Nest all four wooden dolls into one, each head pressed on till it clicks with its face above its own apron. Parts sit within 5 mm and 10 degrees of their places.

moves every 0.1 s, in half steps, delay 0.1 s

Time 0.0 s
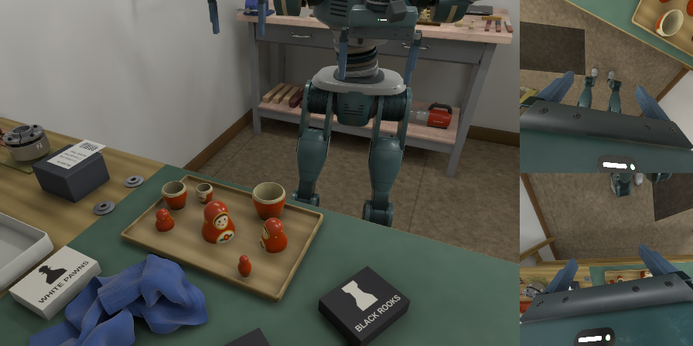C535 R486561489500600500596500471110e453503557 L556568422500600500404500528110e629522437

hold
B502500504
B507500515
B515500530
B522501545
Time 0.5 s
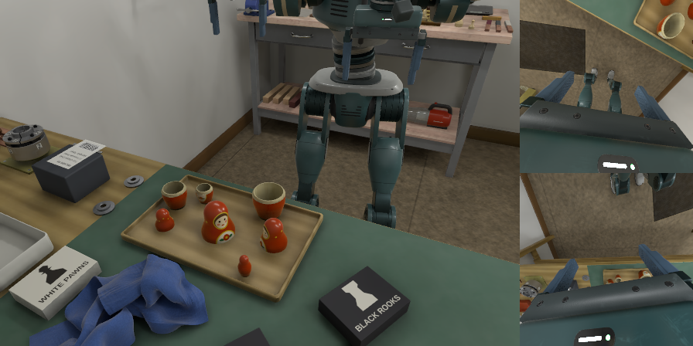C535 R487561485500600499597500474110e453503554 L559568420500600499403500525110e630522437

B528502557
B532502566
B535502572
B536502574
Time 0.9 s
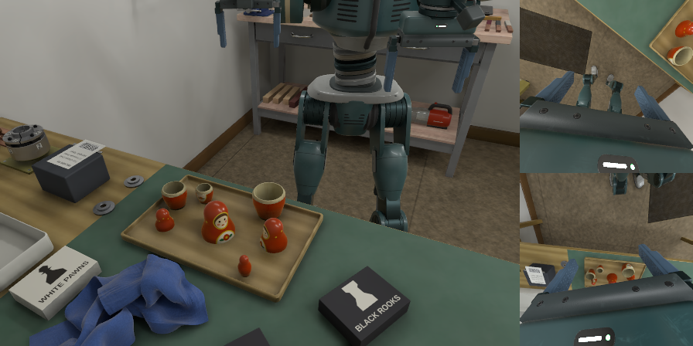C535 R495561458500600500600500491110e450503523 L578568406500600500400500508110e644522436

B536502573
B533502567
B529502559
B523502548
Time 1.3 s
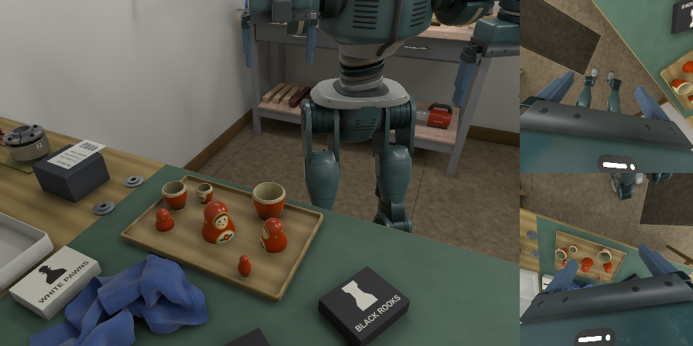C535 R512561428500600500599500512110e454502481 L603568394500600500401500487110e661522437

B517501535
B509500520
hold
hold
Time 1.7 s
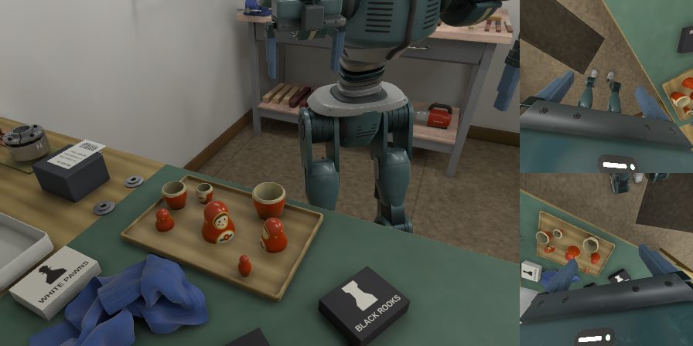C535 R521561416499600500598501521110e459502461 L615568391500600500402500478110e671522440

hold
hold
hold
R497506495500502500488
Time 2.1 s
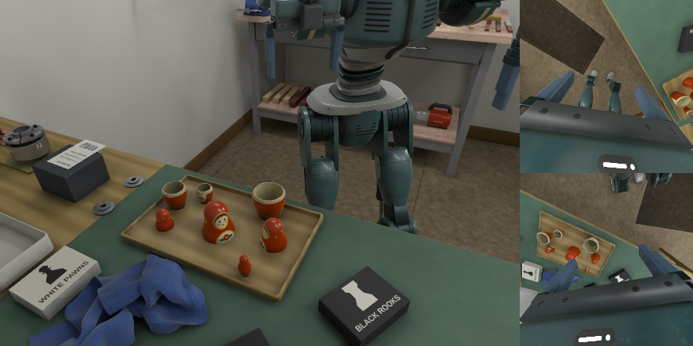C535 R520561417500600500598500521110e459502461 L614568392500600500402500478110e670522440

R494514489500504500476
R485536469500512500500
R475556447500520500473
R465574426500528500500
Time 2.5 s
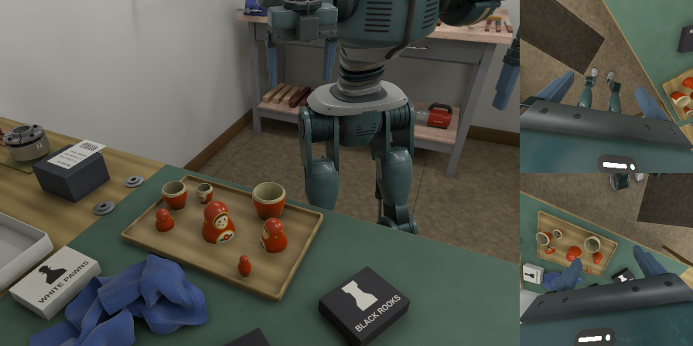C535 R518567413499600500599501515088e459503459 L614568392500600500402500478110e670522440

R458584409500532500479
R451588400498536500500
R450588397498538502485
R450588395498538502500
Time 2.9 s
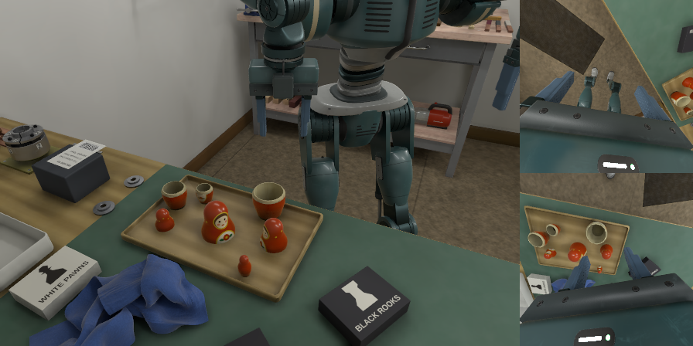C535 R509584393500600500600500490058e462506449 L614568392500600500402500478110e670522440

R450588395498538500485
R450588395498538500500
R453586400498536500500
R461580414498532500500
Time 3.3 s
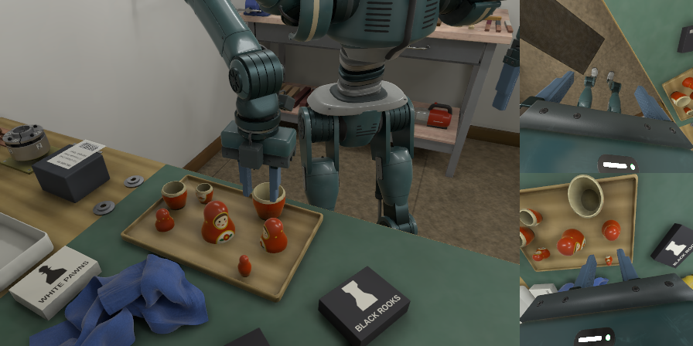C535 R498603372499600501593501464038e469512434 L614568392501600500402500478110e671522440

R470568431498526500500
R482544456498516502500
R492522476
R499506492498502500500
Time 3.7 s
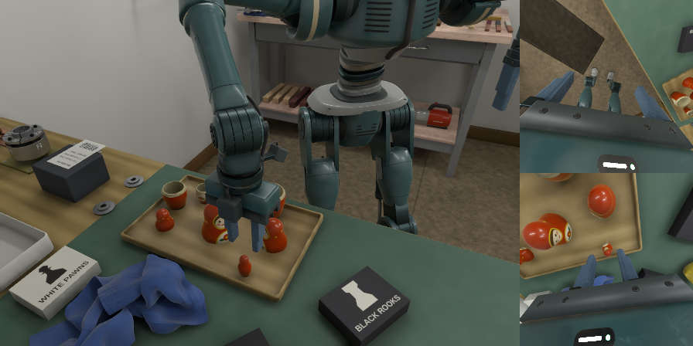C535 R492616360499600501586501449038e477521423 L614568392500600500402500478110e670522440

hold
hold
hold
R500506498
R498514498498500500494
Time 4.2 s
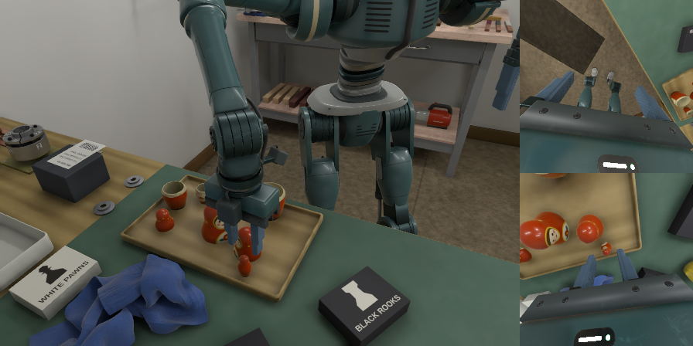C535 R492616359499600500586501449038e477522422 L614568392500600500402500478110e670522440

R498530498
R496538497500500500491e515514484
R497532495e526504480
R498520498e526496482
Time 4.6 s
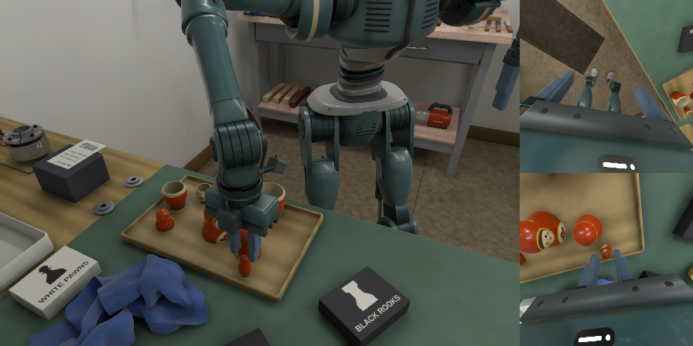C535 R492622359499600500586500449026e479525420 L614568392500600500402500478110e670522440

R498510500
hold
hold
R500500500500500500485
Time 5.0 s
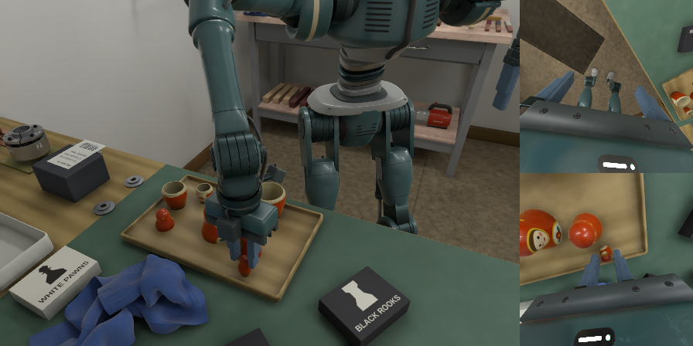C535 R492624359499600500586500449026e482524418 L614568392500600500402500478110e670522440

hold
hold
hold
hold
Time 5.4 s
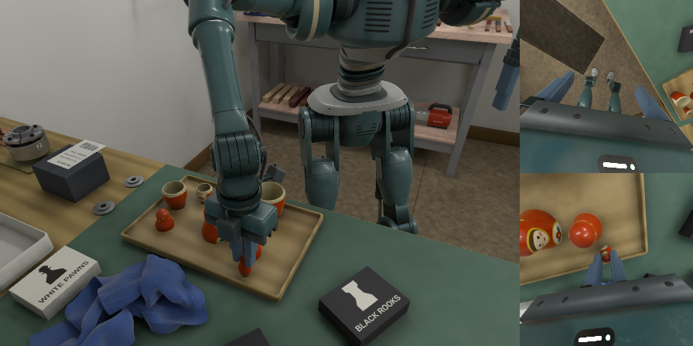C535 R492624359499600500586500449015e482524418 L614568392500600500402500478110e670522440

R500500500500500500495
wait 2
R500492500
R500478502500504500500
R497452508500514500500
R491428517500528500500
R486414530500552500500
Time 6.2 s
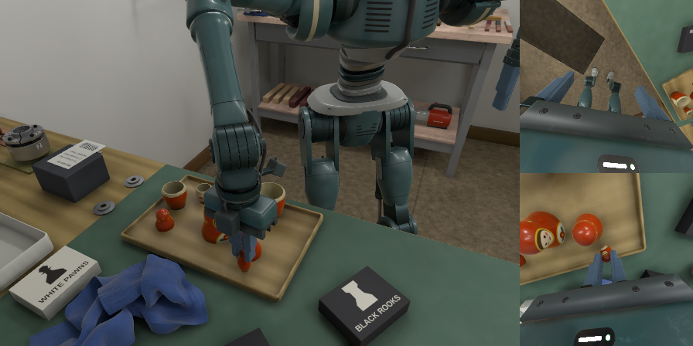C535 R491619359499600499584500445015e481521420 L614568392500600500402500478110e671522440

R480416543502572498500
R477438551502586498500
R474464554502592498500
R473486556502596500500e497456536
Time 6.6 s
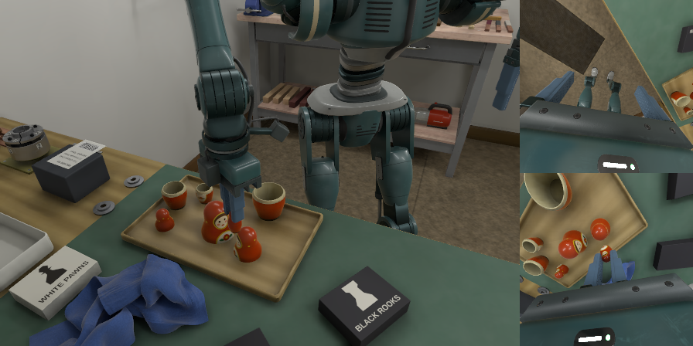C535 R488603367500600500549500413015e476508430 L614568392500600500402500478110e671522440

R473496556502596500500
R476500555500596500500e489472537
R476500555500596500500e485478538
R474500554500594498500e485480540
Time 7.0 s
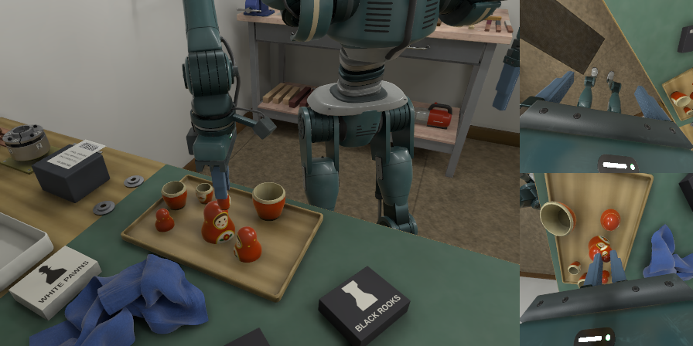C535 R482601379500600500482500402015e474500438 L614568392500600500402500478110e670522440

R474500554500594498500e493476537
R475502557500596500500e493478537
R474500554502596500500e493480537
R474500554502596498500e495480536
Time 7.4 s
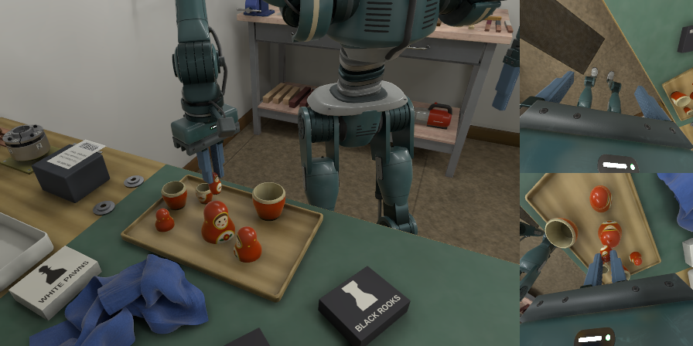C535 R477601391501600499423500436015e472495446 L614568392500600500402500478110e670522440

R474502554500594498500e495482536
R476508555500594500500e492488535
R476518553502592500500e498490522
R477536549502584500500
